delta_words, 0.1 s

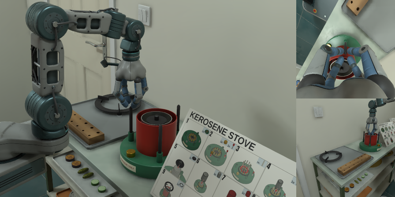R -53 539 1212, 0 100 0, 86 0 51, 21, tips 0 -20 157, 20 0 157, 0 20 157, -20 0 157. Camera 752, 1 40 92, 100 -2 0

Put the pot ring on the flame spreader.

R left 4 up 22 away 20 tipaway 0 open 39t500477500i525500500m500525500r475500500
